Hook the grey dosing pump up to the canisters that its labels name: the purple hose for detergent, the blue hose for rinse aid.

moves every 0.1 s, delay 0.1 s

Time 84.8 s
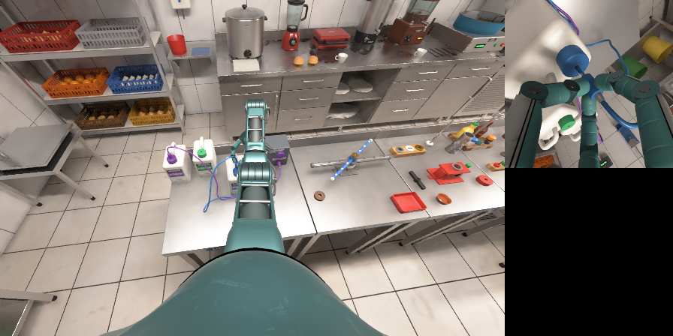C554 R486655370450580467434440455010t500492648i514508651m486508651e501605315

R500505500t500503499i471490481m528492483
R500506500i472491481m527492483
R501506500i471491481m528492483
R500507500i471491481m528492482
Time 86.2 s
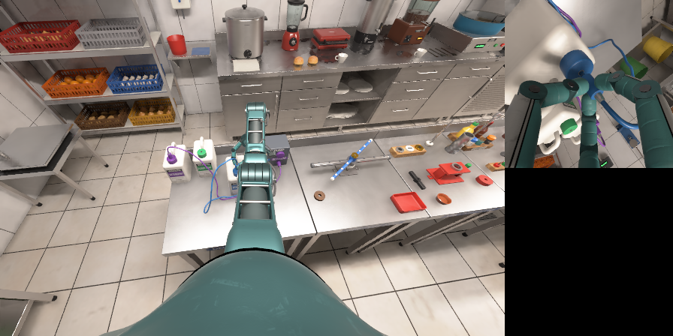C554 R486657370450580467434440455012t500491648i515508651m486508651e501605315

Rt500500499i501500500m499500500
Rt500498500i501501499m499500499
Rt500497500i501501499m499501499
hold
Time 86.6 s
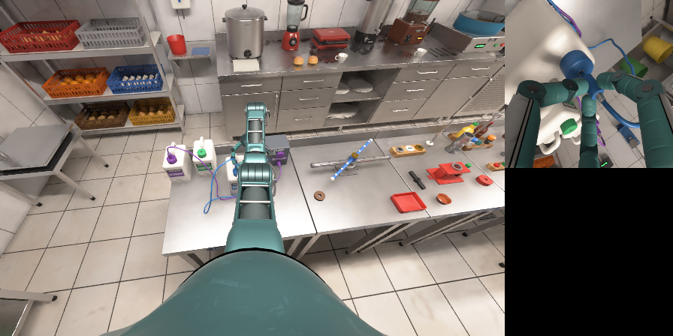C554 R486657370450580467434440455016t500490648i516509651m484509651e501605315

hold
hold
R500495500
R500489500i499500500
R500488500
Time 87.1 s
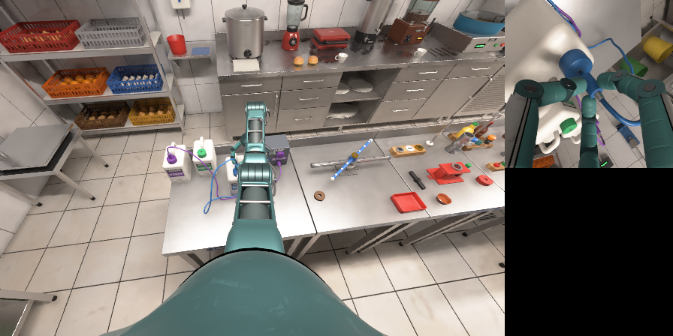C554 R486655370450580467434440455018t500488648i517510651m483510651e501605315

R500490500t500496501
R500494499t500493503i501501501m499500501
Rt500493503i502501501
Rt500495503i502501501m499501501
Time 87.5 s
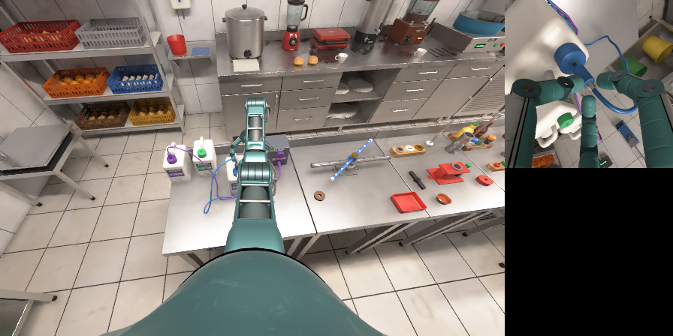C554 R486652370450580467434440455021t500483650i517510651m482510651e501605316

Rt500498502i500500501m500500501
Rt500505501i494497500m505497500
Rt500505500i495497500m505497500
Rt500504499i495497498m505497498
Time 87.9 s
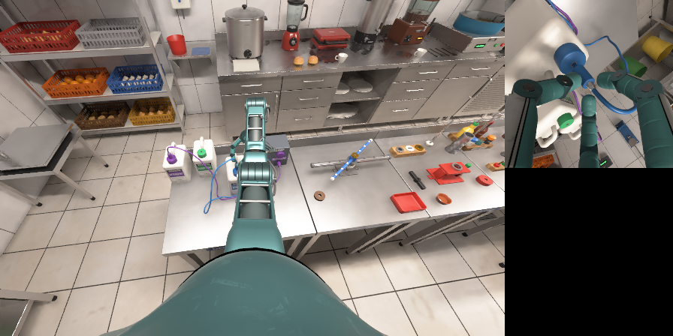C554 R486652370450580467434440455019t500483652i515509652m484509652e501605315

Rt500501500i499500500m501500500
Rt500504501i497498501m503498501
Rt500504501
Ri496498500m504498500
Rt500504498i495497497m505497497
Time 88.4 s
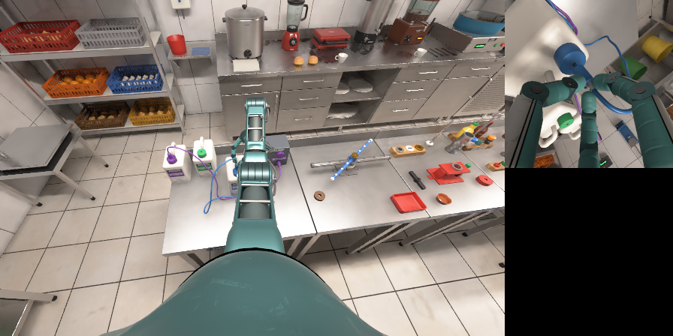C554 R486652370450580467434440455009t500488653i511506653m488507653e501605315

R500504500t500507497i492495496m509495496
R500508500t500507497m508495496
R500510500
R499512500
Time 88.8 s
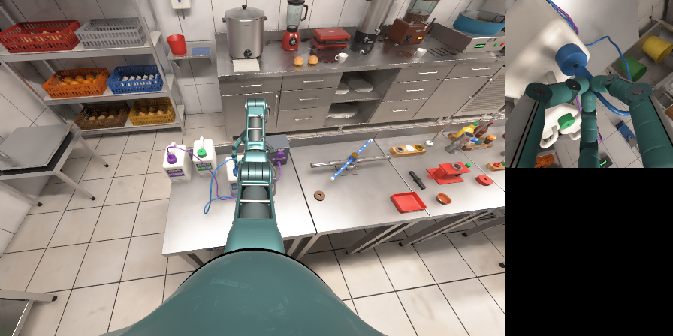C554 R486653370450580467434440455004t500492651i510506652m490506652e501605316

R499515500
R499517500
R499518499t500501500i493496496m508496496
R499520499i493496497
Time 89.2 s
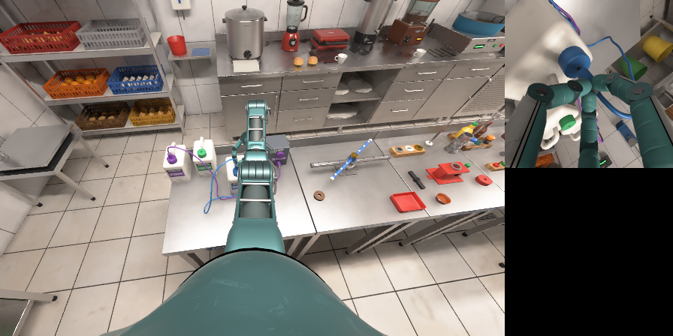C553 R486655371450580467434440454005t500494650i511506653m488507653e501604317

R498517500
R498512500m507496497
R498508499
R498503499
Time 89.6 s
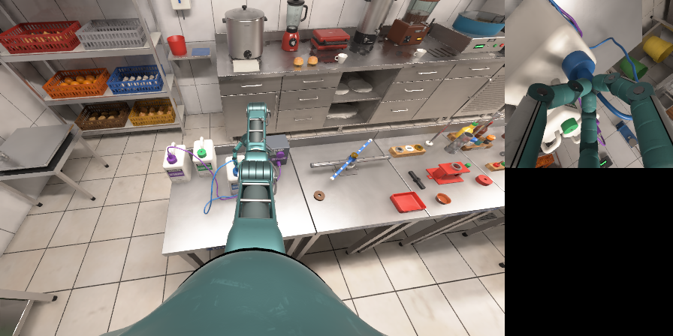C553 R486657371450580467434440454005t500494651i511506653m488507653e501604317

R498500499
R498497499t500499500i494497497m506496497
R498497499i495497498m505497498
Ri497498498m502498499
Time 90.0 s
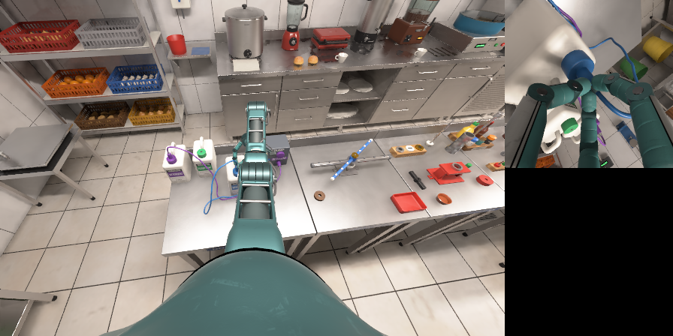C554 R486656370450580467434440455005t500493651i511506653m489506653e501605315

Rt500500501m503499499
Ri498499499
Rm502499499
Rt500497500i500500499m500500499
Rt500492500i504502500m495503500
Rt500488500i508504500m492504500
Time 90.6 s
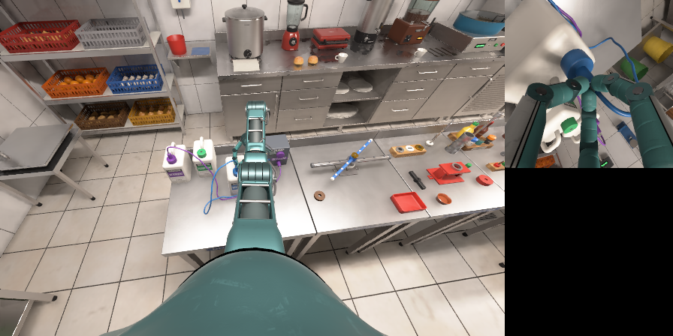C554 R486656370450580467434440455008t500489652i511506652m489506652e501605315

Rt500490500i508505500m492504500
hold
Ri502501500
hold
